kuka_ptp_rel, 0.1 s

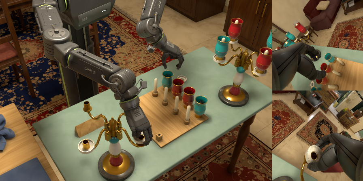R joints 89 30 -97 45 77 -54 33, 733 -304 304, -4 2 -100, 98 -21 -4, 49, tips 13 8 105, 20 70 105, 5 70 106, -9 36 47, -18 35 43. L joints 116 1 -129 84 87 -77 124, 579 33 330, 3 2 -100, -70 -71 -4, 37, tips 12 -14 104, 20 -64 105, 5 -64 105, -8 -34 55, -18 -33 50. Torso joints 820. Base. Camera 1187 -771 1090, -53 52 -67, 70 71 -1

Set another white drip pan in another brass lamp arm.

R: PTP_REL {A1 -0.17, A2 0.16, A3 -0.02, A4 0.28, A5 -0.17, A6 0.16, A7 0.22}
R: GRIP(34.4)
L: GRIP(37.5)
